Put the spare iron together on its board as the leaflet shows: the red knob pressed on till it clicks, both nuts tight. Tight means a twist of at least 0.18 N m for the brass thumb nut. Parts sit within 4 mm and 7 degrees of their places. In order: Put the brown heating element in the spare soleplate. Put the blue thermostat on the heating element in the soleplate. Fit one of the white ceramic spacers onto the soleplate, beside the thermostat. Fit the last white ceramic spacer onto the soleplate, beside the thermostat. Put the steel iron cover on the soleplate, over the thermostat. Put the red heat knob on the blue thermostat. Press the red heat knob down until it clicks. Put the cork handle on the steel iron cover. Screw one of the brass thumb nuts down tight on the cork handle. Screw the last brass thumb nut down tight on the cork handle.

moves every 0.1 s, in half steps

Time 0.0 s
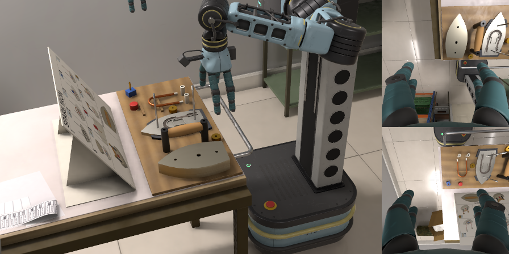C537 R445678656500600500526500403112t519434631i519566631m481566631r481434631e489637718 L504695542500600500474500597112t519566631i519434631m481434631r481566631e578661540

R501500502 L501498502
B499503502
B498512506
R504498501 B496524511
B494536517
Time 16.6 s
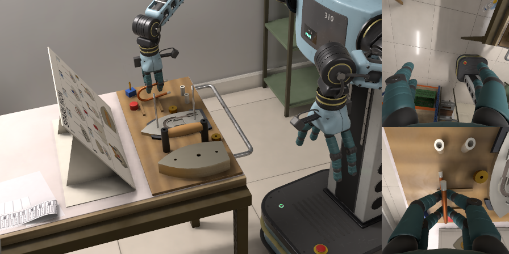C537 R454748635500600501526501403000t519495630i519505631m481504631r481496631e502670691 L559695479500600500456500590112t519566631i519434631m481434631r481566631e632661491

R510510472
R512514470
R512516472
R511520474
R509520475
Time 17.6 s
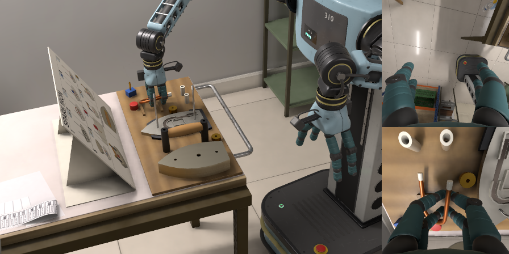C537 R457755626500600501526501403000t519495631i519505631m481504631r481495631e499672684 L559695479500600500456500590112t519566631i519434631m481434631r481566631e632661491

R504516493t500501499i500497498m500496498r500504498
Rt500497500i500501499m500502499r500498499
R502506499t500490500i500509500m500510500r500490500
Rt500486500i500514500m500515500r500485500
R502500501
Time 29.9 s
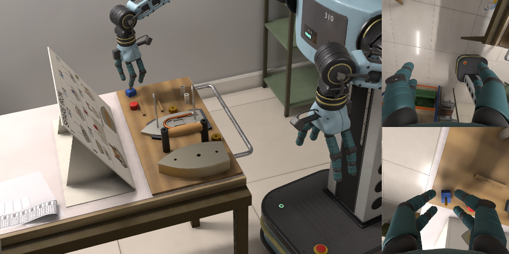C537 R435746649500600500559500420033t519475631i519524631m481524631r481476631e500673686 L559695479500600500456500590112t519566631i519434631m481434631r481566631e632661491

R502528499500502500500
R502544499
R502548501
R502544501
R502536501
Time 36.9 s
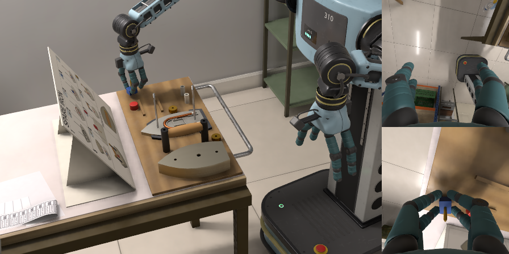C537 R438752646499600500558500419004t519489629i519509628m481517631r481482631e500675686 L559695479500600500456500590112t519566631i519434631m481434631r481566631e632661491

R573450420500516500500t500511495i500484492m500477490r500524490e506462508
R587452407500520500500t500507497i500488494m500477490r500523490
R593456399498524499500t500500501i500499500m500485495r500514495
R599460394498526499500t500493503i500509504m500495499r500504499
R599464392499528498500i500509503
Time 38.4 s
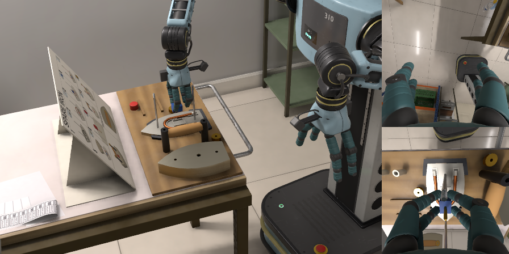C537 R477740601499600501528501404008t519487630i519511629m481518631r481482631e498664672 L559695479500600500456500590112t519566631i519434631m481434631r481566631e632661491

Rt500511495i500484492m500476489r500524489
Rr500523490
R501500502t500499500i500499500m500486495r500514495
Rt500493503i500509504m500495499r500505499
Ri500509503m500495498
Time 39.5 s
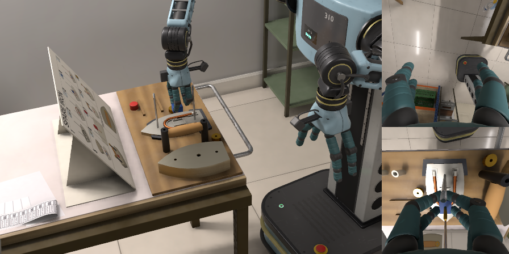C537 R477741601500600500528500404000t519493627i519504626m481517631r481483631e498664672 L559695479500600500456500590112t519566631i519434631m481434631r481566631e632661491

R501528502500502500500t500493503i500509504m500495499r500505499
R501542502m500495498
R499548502t500502499i500498499m500487495r500513495
R499546502t500510496i500486493m500478491r500522491
R501540502t500511495i500484491m500477489r500524489
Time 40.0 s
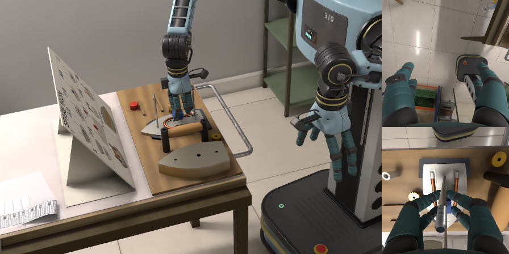C537 R477748601500600500527500404000t519491628i519506627m481517631r481482631e497667670 L559695479500600500456500590112t519566631i519434631m481434631r481566631e632661491

R501532502i500488494
R501526502t500502499i500495498m500481492r500519492
Rt500498501i500501500m500487495r500514495
Rt500490502i500512503m500498498r500503498
Rt500485503i500519504m500505500r500496500
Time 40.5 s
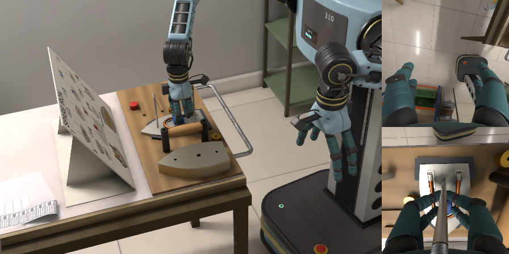C537 R477752601500600500527500404002t519489629i519507627m481517631r481482631e496669670 L559695479500600500456500590112t519566631i519434631m481434631r481566631e632661491

Ri500517504m500506500r500495500
Rm500506500r500495500
R502498501m500503500r500497500
R501484502r500499500
R501468502
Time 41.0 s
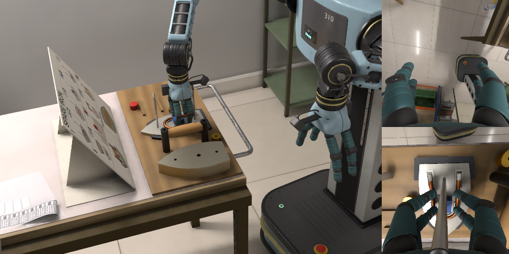C537 R477752601500600500527500404030t519477631i519523631m481523631r481477631e496669669 L559695479500600500456500590112t519566631i519434631m481434631r481566631e632661491

R501446502
R501432502
R499432502
R501442502
R502460501
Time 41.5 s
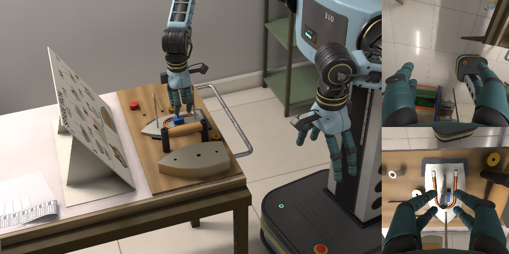C537 R477743601500600500527500404031t519477631i519523631m481523631r481477631e497665672 L559695479500600500456500590112t519566631i519434631m481434631r481566631e632661491

hold
hold
hold
hold
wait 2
R501482504
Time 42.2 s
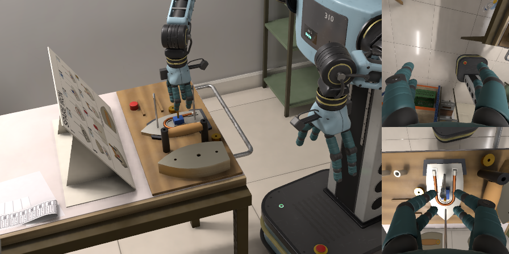C537 R477739601500600500527500404031t519477631i519523631m481523631r481477631e498664672 L559695479500600500456500590112t519566631i519434631m481434631r481566631e632661491

R498462506500498500500e505480505
R493440517501488498500
R484430529501470496500i500499500r500501500
R473448547505440491500t500504499i500493498m500494499r500507498
R465474559508410486500t500500501i500499500m500500501r500501500
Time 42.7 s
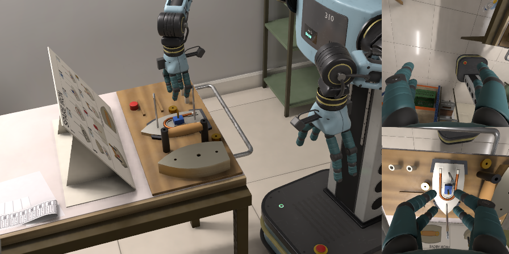C537 R475730604501600501539500408028t519477631i519522631m481523631r481478631e499660675 L559695479500600500456500590112t519566631i519434631m481434631r481566631e632661491

R468504566512386485500t500506499i500492498m500492498r500508498
R477524570517372484500t500499501i500503501m500502501r500497501
R494534569520366487500t500499500i500503501r500497501
R513538568522364489500e501506511
R533538563522364494500m500502500e505502520
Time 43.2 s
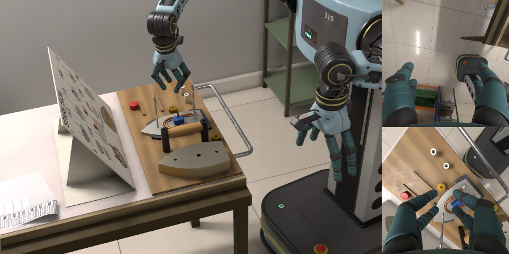C537 R472733617505599514593500462027t519478631i519522631m481522631r481478631e499664678 L559695479500600500456500590112t519566631i519434631m481434631r481566631e632661491

R547538556523366498500
R557540550520378501500
R556542544518396503500
R547544533512428503500
R535544524508458502500
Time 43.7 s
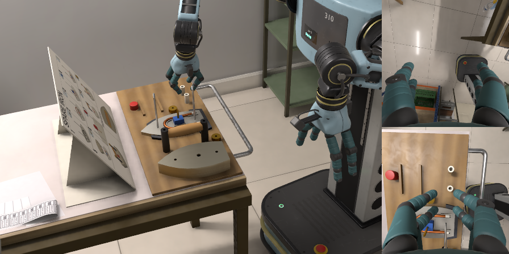C537 R480741626489596525593501537028t519478631i519522631m481523631r481478631e500664684 L559695479500600500456500590112t519566631i519434631m481434631r481566631e632661491

R521534514
hold
hold
hold
hold
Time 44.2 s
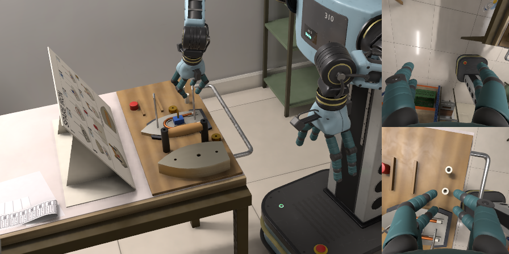C537 R483745628487596526590500544028t519478631i519522631m481523631r481478631e500666685 L559695479500600500456500590112t519566631i519434631m481434631r481566631e632661491

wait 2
R501514502
R501530502
R501544502
R501550502
R501544502
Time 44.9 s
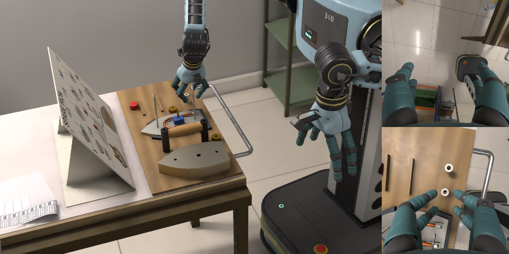C537 R483749628487596526590500544028t519478631i519522631m481523631r481478631e500668683 L559695479500600500456500590112t519566631i519434631m481434631r481566631e632661491

R501536502
R501524502
hold
hold
Rt500505500i500495500m500495500r500505500
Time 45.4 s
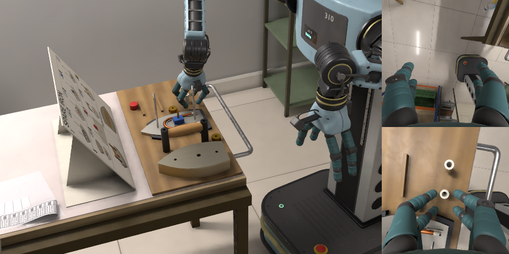C537 R483755628487596526590500544028t519478631i519522631m481523631r481478631e499670682 L559695479500600500456500590112t519566631i519434631m481434631r481566631e632661491

hold
Rt500505500i500495500r500505500
Rt500505500i500495500m500495500r500505500
Rt500505500i500495500m500495500r500505500
Rt500505500i500495500r500505500
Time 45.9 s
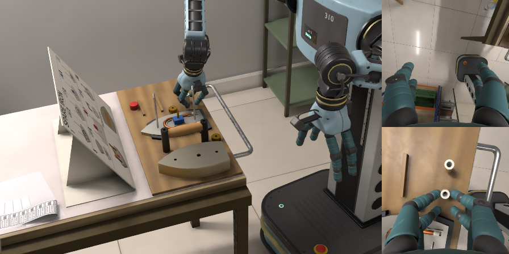C537 R483755628487596526590500544014t519485631i519515631m481516631r481485631e499670682 L559695479500600500456500590112t519566631i519434631m481434631r481566631e632661491

Rt500499500i500495500m500495500r500505500
Rt500499500i500500499m500495500r500505500
Ri500500499r500505500
Rm500495500r500505500
Rm500495500r500505500
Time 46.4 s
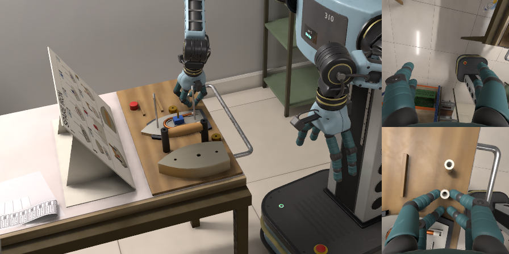C537 R483755628487596526590500544014t519484632i519515631m481510631r481492631e499670682 L559695479500600500456500590112t519566631i519434631m481434631r481566631e632661491

Rm500495500r500504500
Rt500503499i500498499m500498499r500502499
Rt500507498i500492498m500493497r500507497
Rt500510496i500487495m500489494r500512493
Ri500486495m500488494r500513494
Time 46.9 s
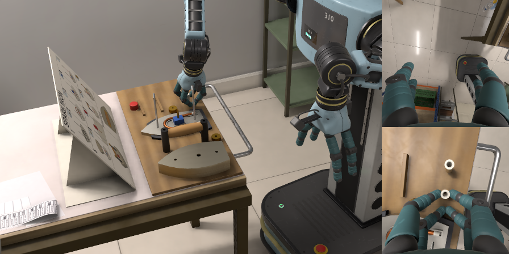C537 R483755628487596526590500544011t519487631i519513631m481507631r481495631e499670682 L559695479500600500456500590112t519566631i519434631m481434631r481566631e632661491

Rr500513494
Rr500512494
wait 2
R500478500e502484501
R500454500
R503418495501496498500
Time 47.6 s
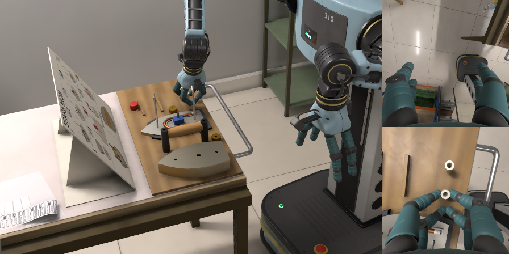C537 R483753628487596526590501544010t519487630i519513631m481506631r481495631e499669683 L559695479500600500456500590112t519566631i519434631m481434631r481566631e632661491

R508390486501486498500
R515370467500456500500
R524366449500424500500
R530374436502394501500e510446492
R533388432502374501500e512452495
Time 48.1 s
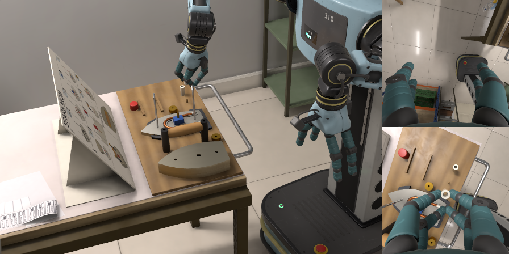C537 R485731621480596520572501569010t519487630i519513631m481506631r481495631e502660684 L559695479500600500456500590112t519566631i519434631m481434631r481566631e632661491

R533402432501368502500e512458501
R532414434501370502500
R529436437499388502500
R525462445500412500500
R519496460500442500500
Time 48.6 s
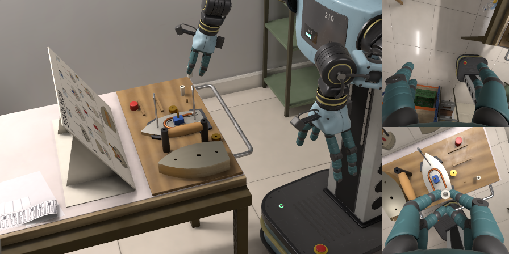C537 R491716608470595501503500600010t519487630i519513631m481506631r481495631e503654683 L559695479500600500456500590112t519566631i519434631m481434631r481566631e632661491

R513522476
R507526489
R502520499
hold
hold
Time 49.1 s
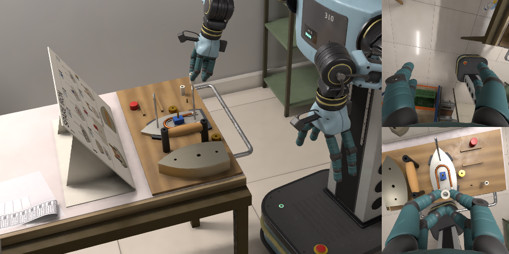C537 R492719604470595497489500599010t519487630i519513631m481506631r481495631e502655682 L559695479500600500456500590112t519566631i519434631m481434631r481566631e632661491

hold
hold
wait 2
R500504500502500499500
R500512500504500499500
R500520500
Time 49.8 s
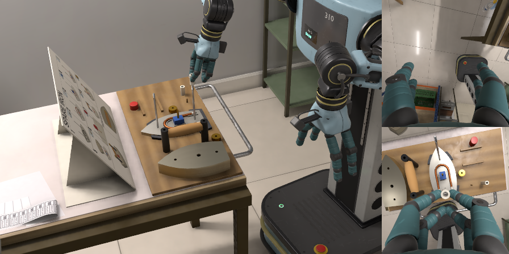C537 R492720604471596498489499599010t519487630i519513631m481506631r481495631e502656681 L559695479500600500456500590112t519566631i519434631m481434631r481566631e632661491

R501528502504500499500t500507498i500486494
R501544502
R501562502e491516487
R501582502
R501596502
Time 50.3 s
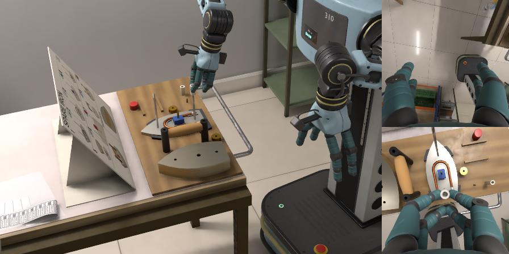C537 R492731604471596500489497599010t519486631i519513630m481506631r481495631e500658679 L559695479500600500456500590112t519566631i519434631m481434631r481566631e632661491

R501606502
R502606501
R502594501
R501576502
R501554502
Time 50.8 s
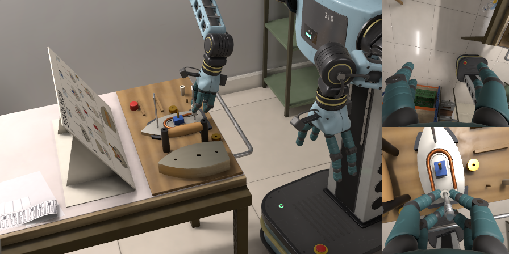C537 R492749604471596500489497599010t519487631i519513630m481506631r481495631e498666675 L559695479500600500456500590112t519566631i519434631m481434631r481566631e632661491

R503538503t500506498i500490496m500491496r500509496
R502522501t500502499i500497499m500497499r500503499
Rt500499500i500501500m500501500r500499500
Rt500497500i500503500m500503500r500497500
R501502502t500495500i500505500m500505500r500495500
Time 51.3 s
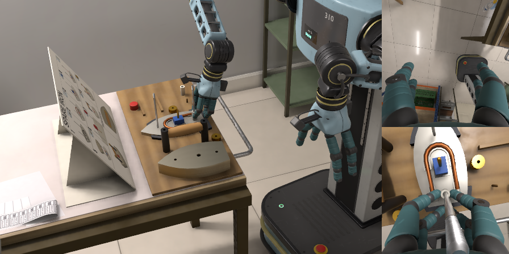C537 R492752604471596500489497599014t519485631i519515631m481508631r481493631e497668674 L559695479500600500456500590112t519566631i519434631m481434631r481566631e632661491

R501500502t500491500i500510500m500512500r500486500
Rt500495500i500506500m500511500
Rt500498500i500502500
Rm500504500
Ri500499500m500502500
hold
